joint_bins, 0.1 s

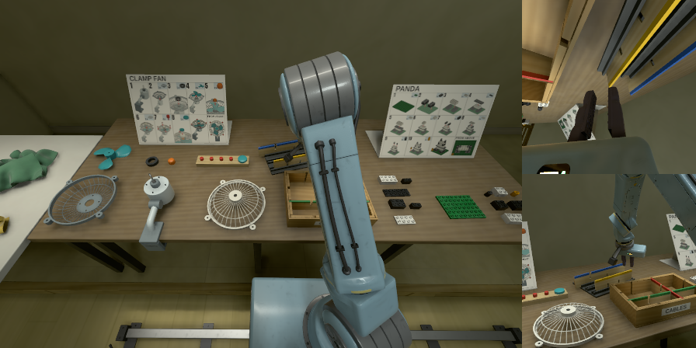R joints -29 36 -30 109 0 22 37, 606 15 118, 35 -22 -91, 64 77 6, 19. Torso joints 510. Camera 17 187 674, 65 1 -76, 2 -100 0

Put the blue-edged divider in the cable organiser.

124 141 122 105 122 151 147 67 128
